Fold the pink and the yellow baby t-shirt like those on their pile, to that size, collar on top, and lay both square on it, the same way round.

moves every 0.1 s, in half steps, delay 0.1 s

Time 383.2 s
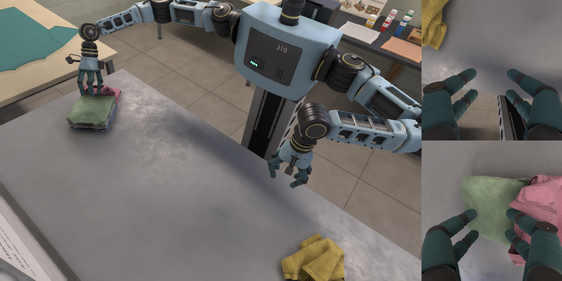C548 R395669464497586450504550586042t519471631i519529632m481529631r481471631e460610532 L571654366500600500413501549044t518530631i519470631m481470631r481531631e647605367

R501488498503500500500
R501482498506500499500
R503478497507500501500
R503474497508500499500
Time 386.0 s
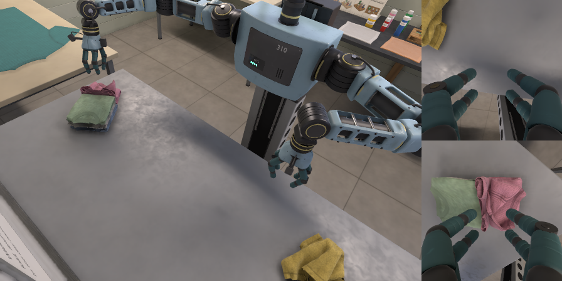C548 R395658489499597475505525597042t519471631i519529632m481529631r481471631e464605538 L571654366500600500413500549044t518530631i519470631m481470631r481531631e647605367

R503528525506500499500
R502536523506500499500
R504544521
R503548518504500501500
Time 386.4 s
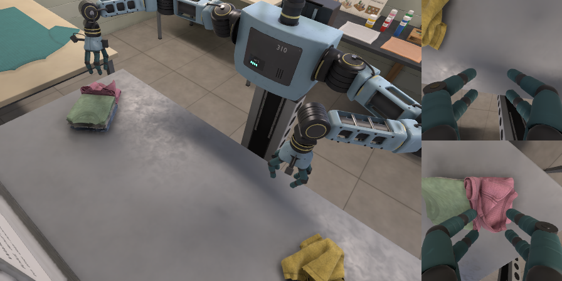C548 R396662493499597477505523597042t519471631i519529632m481529631r481471631e464604539 L571654366500600500413500549044t518530631i519470631m481470631r481531631e647605367

R503550518504500501500
R503550515504500501500
R503548515
R503542513503500500500
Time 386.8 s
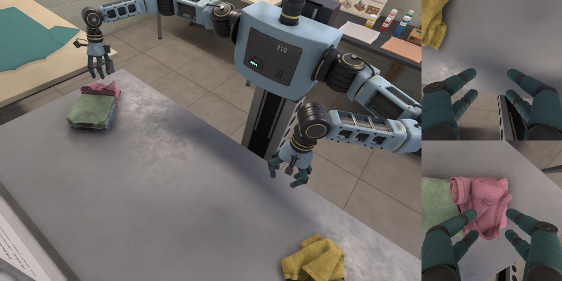C548 R396669495499598480504520598042t519471631i519529632m481529631r481471631e465605540 L571654366500600499413500549044t518530631i519470631m481470631r481531631e647605367

R502532510
R502524507
R502516504
hold
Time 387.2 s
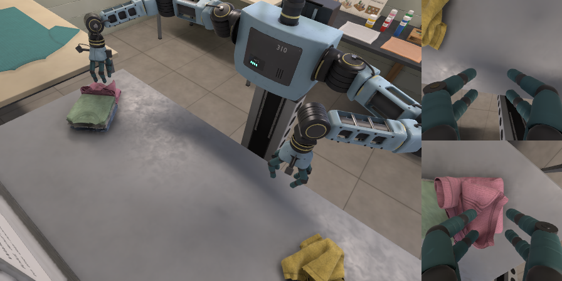C548 R396674497500598481505519598042t519471631i519529632m481529631r481471631e464606539 L571654366500600499413501549044t518530631i519470631m481470631r481531631e647605367

hold
hold
hold
R502500504t500512500i500487500m500487500r500512500
R502500507496500502500
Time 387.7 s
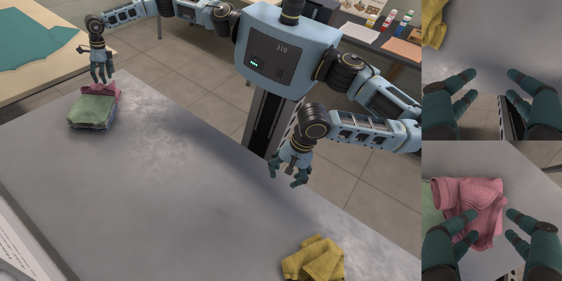C548 R396676497499598481505519598041t519471631i519528632m481529631r481471631e464606539 L571654366500600499413501549044t518530631i519470631m481470631r481531631e647605367

R503500513492500501500t500511500i500492500r500512500
R503500518486500501500i500495499r500505500
R504500524482500500500t500504499i500492498m500493498r500505499
R506500528479500501500t500501500i500498500m500499500r500501500
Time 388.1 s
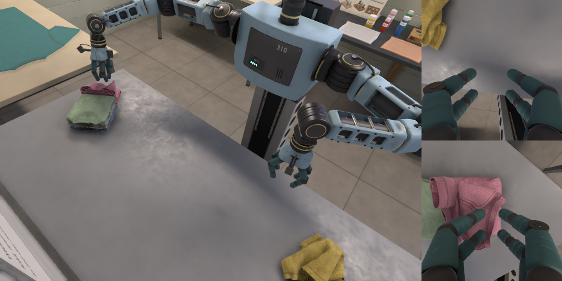C548 R396675499499597477504523597017t519484631i519517631m481516631r481483631e465605540 L571654366500600500413500549044t518530631i519470631m481470631r481531631e647605367

R506500531476500501500
R506500531475500503500
R504500529475500503500i500501500m500501500
R504500527475500503500
